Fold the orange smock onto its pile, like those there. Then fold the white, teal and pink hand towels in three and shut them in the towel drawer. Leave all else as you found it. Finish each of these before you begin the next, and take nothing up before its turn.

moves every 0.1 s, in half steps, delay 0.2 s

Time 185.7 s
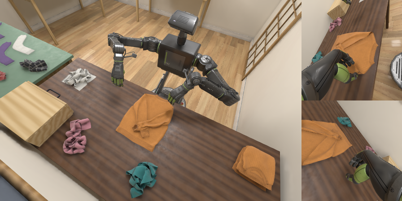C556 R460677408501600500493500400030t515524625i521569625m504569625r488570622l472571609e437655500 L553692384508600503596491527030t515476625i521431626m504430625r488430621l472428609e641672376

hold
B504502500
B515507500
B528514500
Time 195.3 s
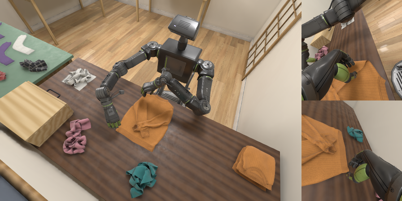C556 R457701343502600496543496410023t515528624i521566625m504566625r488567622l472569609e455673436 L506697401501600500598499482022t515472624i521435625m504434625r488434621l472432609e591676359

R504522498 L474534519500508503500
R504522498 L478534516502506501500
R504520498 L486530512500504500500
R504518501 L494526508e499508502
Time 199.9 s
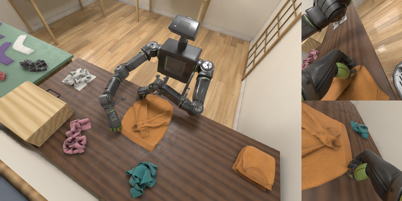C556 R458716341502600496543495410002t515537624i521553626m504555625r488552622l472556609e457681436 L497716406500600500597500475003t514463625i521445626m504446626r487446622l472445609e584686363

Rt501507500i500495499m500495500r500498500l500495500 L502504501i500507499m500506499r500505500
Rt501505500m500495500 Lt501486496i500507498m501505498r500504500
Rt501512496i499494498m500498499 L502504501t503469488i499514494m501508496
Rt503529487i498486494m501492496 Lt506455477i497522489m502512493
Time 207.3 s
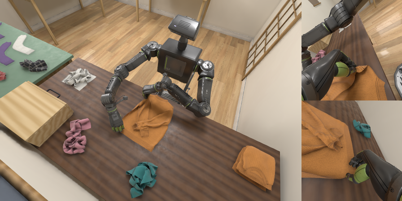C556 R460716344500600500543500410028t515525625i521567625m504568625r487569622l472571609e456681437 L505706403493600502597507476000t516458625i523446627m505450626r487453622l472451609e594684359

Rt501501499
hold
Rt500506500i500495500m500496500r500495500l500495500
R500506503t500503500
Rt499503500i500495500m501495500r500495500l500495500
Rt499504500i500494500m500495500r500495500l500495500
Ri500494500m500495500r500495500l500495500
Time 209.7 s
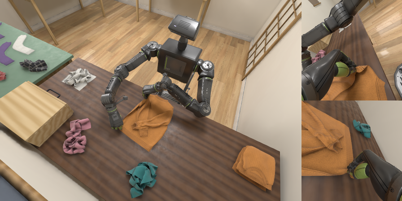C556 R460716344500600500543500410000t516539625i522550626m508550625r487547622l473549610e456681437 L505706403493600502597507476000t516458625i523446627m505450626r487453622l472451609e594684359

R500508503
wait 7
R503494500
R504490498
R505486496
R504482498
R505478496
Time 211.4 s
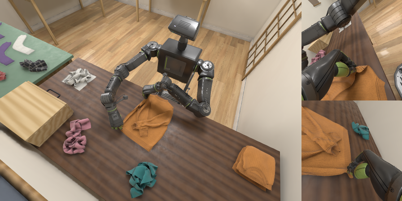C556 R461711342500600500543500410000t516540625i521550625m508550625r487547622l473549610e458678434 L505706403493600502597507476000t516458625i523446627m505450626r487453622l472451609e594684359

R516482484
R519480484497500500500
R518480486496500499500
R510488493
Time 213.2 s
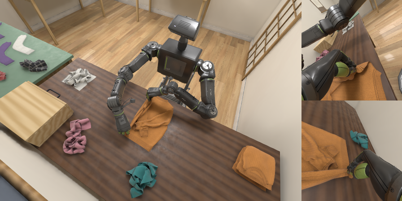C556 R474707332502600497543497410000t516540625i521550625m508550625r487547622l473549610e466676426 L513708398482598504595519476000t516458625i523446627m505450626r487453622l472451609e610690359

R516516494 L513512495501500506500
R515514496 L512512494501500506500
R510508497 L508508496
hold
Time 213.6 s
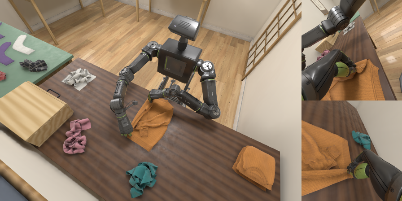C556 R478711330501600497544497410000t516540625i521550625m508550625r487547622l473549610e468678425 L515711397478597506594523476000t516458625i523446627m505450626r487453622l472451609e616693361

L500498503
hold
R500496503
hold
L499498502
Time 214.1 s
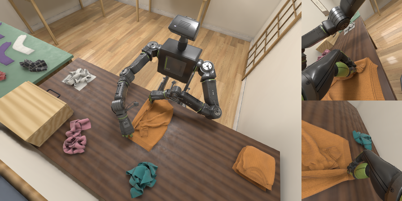C556 R479712330501600497544497410000t516540625i521550625m508550625r487547622l473549610e468678425 L516712396477597506594524476000t516458625i523446627m505450626r487453622l472451609e617693361

L498498503
hold
hold
hold
hold
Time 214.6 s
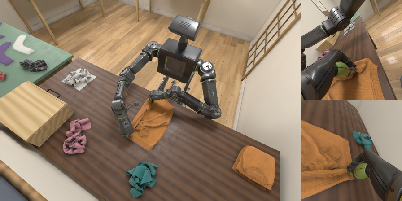C556 R479712330501600497544497410000t516540625i521550625m508550625r487547622l473549610e468678425 L516712397477597506594524476000t516458625i523446627m505450626r487453622l472451609e616693361

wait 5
L502498501499500494500i496527486
R502498501503502500500t504532483i498485492m497493495r500506500l498505501 L502498501498500489500t503468482i497517492m499506495r499494501l499495501
R503498502504502501500t501506495i499504499m497507499r499514501l497516501 L500498500497500488500t500495495i498500497m498490499r499483501l498487501
R503498502503502502500t500485500i500520500m497520501r500523501l499523500 L500496500497500488500t499517499i499485499m499478501r500478501l500476500
R500498503502500501500t500479500i500520500m499518500r500517500l500518500 Lt499523500i499486498m500481500r500481499l501483500
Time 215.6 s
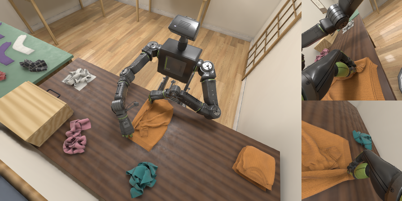C556 R479712330501600499543499410000t515541624i521552626m505552625r487552622l471554610e469677425 L516712396483598504595518476000t516457624i522444627m504448625r487448622l471446610e614691360

Rt500476501i500520499m499517500r501509499l501509499 Lt500525501i499482499m501483500r501489499l501489499
Rt500489501i500509500m499507500r501506499l502505499 Lt500512501i500492500m500494499r501494499l501494499
Rt500498500i500502500 Lt500503500m500498500
Rr500504500 Lt500499500m500501500l501497500
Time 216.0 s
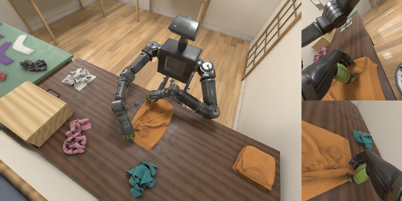C556 R479712330501600500543499410036t515521624i521572625m504571625r487568622l471571610e469677424 L516712396486599504596514476036t515479624i521428625m504427625r487429622l472429609e612690359

Li500501500
Lt500499500
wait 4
R500498503
hold
hold
R507498500 L507498497500502497500
R513496495 L513496495499502494500
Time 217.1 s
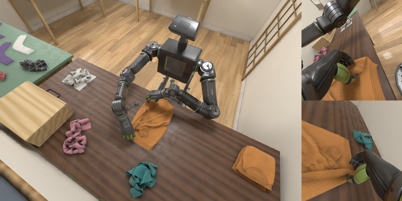C556 R479712330501600500543499410037t515521624i521572625m503573625r488573622l473574609e469677424 L516712396486599504596514476037t515479624i521427625m504427625r488427622l472425609e612690359

R519496491 L515494493499500492500
R517496493 L515496493499500492500
R517498493502500501500 L515496493497500493500
R517496493 L515496493497500493500
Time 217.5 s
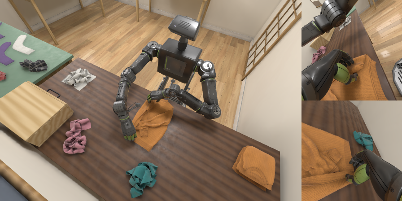C556 R482712328501600500543500410037t515521624i521572625m503573625r488573622l473574609e471677423 L519711395491600503596509475037t515479624i521427625m504427625r488427622l472425609e613688359

R517494493 L513492495497500493500
R516492494 L513490495497500493500
R512484497 L513484495
R510476497 L513480495
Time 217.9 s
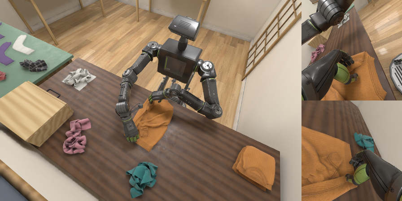C556 R485711326500600501543501410037t515521624i521572625m503573625r488573622l473574609e473676421 L522710393495600502597505475037t515479624i521427625m504427625r488427622l472425609e614686358

R510470497 L512476494
R511470498 L511474495
R506468502 L513472495
R499466509499502502500 L519470494500498500500
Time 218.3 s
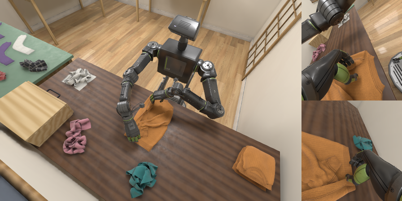C556 R487706325500600501543501410037t515521624i521572625m503573625r488573622l473574609e475673419 L525706391496600501597504475037t515479624i521427625m504427625r488427622l472425609e616684358

R491464523499508502500e469492519 L527470490500488497500
R485464538500514500500e452498532 L535468488500478497500
R478462548500516500500e448500539 L539466486500472497500
R476462551500518500500e449498540 L543468484500470497500
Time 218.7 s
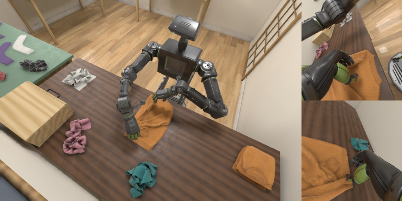C556 R486699329499600500538500408036t515521624i521572625m503573625r488573622l473574609e470671423 L531699389497600501599503483037t515479624i521427625m504427625r488427622l472425609e621679357

R474462553501518498500 L544468483500470497500
R474460553501516498500 L546466484500472497500
R476460551500516500500 L546466484500472497500
R477464550500516500500 L542470486500472497500
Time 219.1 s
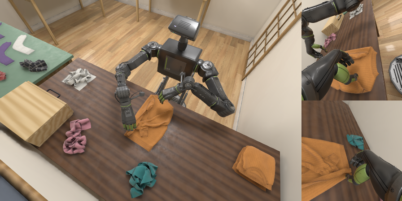C556 R481692339500600500527500404036t515521624i521572625m503573625r488573622l473574609e461670430 L539693385499600500600501503037t515479624i521427625m504427625r488427622l472425609e628675357

R485476531500510500500 L526480491500484497500
hold
hold
L499500502500500500500
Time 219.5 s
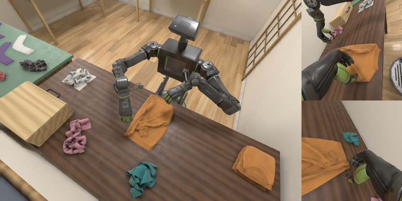C556 R477686347500600500518500402036t515521624i521572625m503573625r488573622l473574609e454669437 L546688383500600500598500518037t515479624i521427625m504427625r488427622l472425609e635670359

hold
R501500506500498500500 L500498503
R497518515503488500500
R491540523504476501500
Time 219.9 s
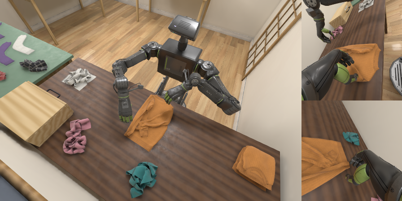C556 R477686347500600500519500402036t515521624i521572625m503573625r488573622l473574609e455669437 L546688382500600500598500518037t515479624i521427625m504427625r488427622l472425609e635670359

R487550525506470502500
R490550525506468502500
R491548526506468502500
R494544523506470502500
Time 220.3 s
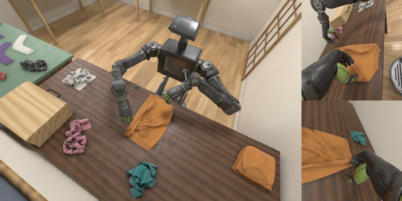C556 R475696352498600504539504408036t515521624i521572625m503573625r488573622l473574609e453674440 L546688382500600500598500518037t515479624i521427625m504427625r488427622l472425609e635670359

R497536515504482501500
R500528507
R500524503
R502520501
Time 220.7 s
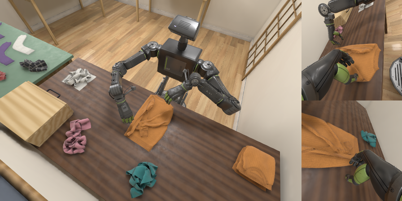C556 R474705355497600507551507414036t515521624i521572625m503573625r488573622l473574609e452679441 L546688382500600500598500518037t515479624i521427625m504427625r488427622l472425609e635670359

R504516501
R507514500
R511508495
R515504493
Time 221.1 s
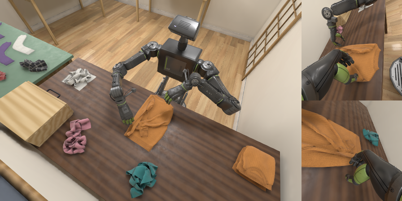C556 R475709354497600507551507414036t515521624i521572625m503573625r488573622l473574609e453681442 L546688382500600500598500518037t515479624i521427625m504427625r488427622l472425609e635670359

R517498493
R519496491
R519496491e507494490
R519496491e506492492
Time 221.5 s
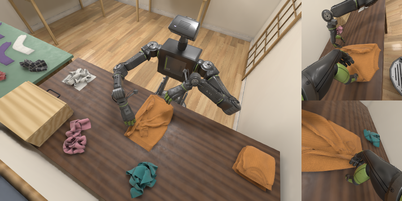C556 R478709353497600507551508414036t515521624i521572625m503573625r488573622l473574609e454681440 L546688382500600500598500518037t515479624i521427625m504427625r488427622l472425609e635670359

R519494491
R520496492
R521496491
R523494489
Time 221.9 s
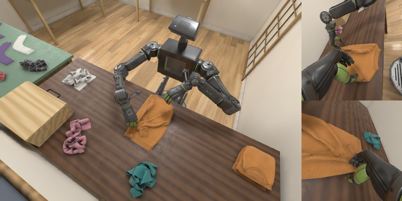C556 R482709350497600507551508414036t515521624i521572625m503573625r488573622l473574609e455680438 L546688382500600500598500518037t515479624i521427625m504427625r488427622l472425609e635670359

R523494489
R523494489
R525494489
R523492489
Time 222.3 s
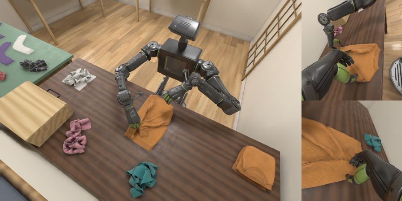C556 R487708347497600507551508414036t515521624i521572625m503573625r488573622l473574609e459679434 L546688382500600500598500518037t515479624i521427625m504427625r488427622l472425609e635670359

R523490489
R521488491
R518482496
R514474498
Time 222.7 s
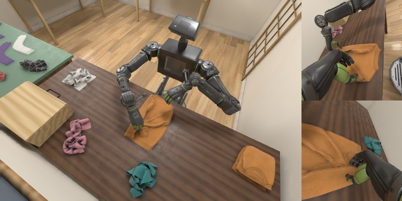C556 R492707345497600507551508414036t515521624i521572625m503573625r488573622l473574609e462678431 L546688382500600500598500518037t515479624i521427625m504427625r488427622l472425609e635670359

R511468498
R510466500
R512464501
R510466500
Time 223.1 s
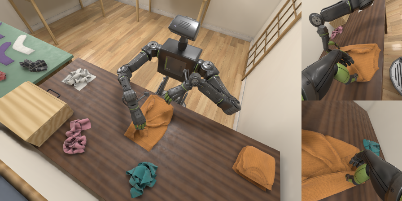C556 R495701344497600507551508414036t515521624i521572625m503573625r488573622l473574609e463675429 L546688382500600500598500518037t515479624i521427625m504427625r488427622l472425609e635670359

R506478502
hold
hold
R499498502
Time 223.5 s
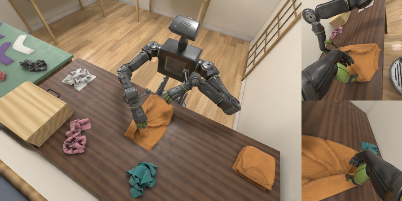C556 R497697344497600507551508414036t515521624i521572625m503573625r488573622l473574609e464673427 L546688382500600500598500518037t515479624i521427625m504427625r488427622l472425609e635670359

R500496507t500504500i500495500m501495500r500494500l500496500 L502498497t500496500i500505500m500505500r500505500l500505500
R503488530497498500500 L518496464
R506478553t500504500i500495500m500495500l500495500 L537492428t500496500m500505500l500505500
R506474563498498499500t500503500i500496500m500496500r500497500l500496500 L546490412t499500500i500501500m499500500r500503500
R508472565497498498500t500503500e463496538 L547492411t500492498i500504499m500502499
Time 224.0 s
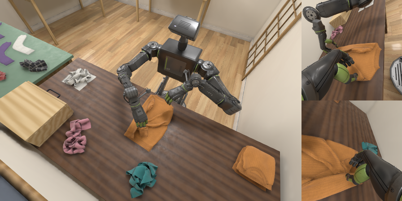C556 R497695348496600506552507415029t515524624i521568625m504569625r488568622l473571609e460674431 L549688377500600500598500518029t515476624i521432625m504431625r488431622l472429609e641671361

R507474566t500502500m500499500e465496539 L545492409t500498500i500502500m500501500l500501500e547496524
R507474566500498497500t500510498i500494499m500497499 L544492411t501492498i500504499m500503499
R511474564500496497500t500502500i500498500m500499500 L538492412t501486496i500508498m500505499
R519478560498496499500t500508498i500496499m500497499 L525496417t500498500i500501500m500501500
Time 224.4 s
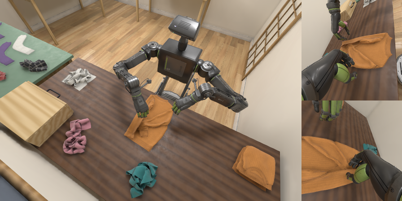C556 R498690359497600503552505415023t515527624i521565625m504566625r488566622l473568609e454673438 L558687359500600501598500518023t515471623i521434625m504433625r488433622l472431609e650671365

R530484554498494499500t500496501i500504500m500501500 L498498427t500495499i500503500m500501500
R544492549500492497500 L473502439t499510503i500494502m500497501
R553496543500492497500i500504501 L455504443m500498501
R557496541498490499500 L445504446497502500500
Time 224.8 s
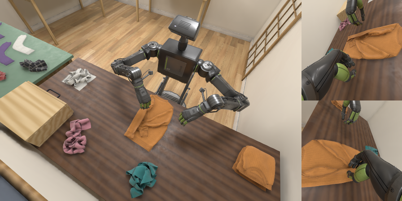C556 R503686372498600502555503417015t516533623i521562625m504563625r488566622l473568609e450674443 L563686341500600501598500518013t515465622i521438624m504436624r488433622l472431609e650671366

R560498540498490499500 L442504451
R561498541498490499500 L442506451498502499500
R563502535500490497500 L442508454500502500500
R563506525500492497500 L441512458499502502500
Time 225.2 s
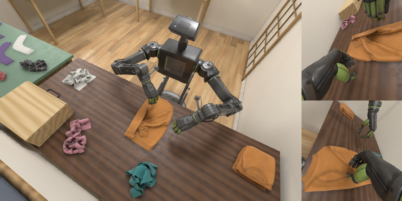C556 R515686381499600501561501421022t515528624i521566626m504565625r488566622l473568609e451675442 L553688329500600500599500517024t515472624i521434626m504434625r488433622l472431609e637672360

R565520505498492499500 L438520470497504500500
R571530487498492499500 L435526481497504500500e440498491
R573538471500492500500 L435530491499504502500
R574542465500492500500 L436534493499504502500
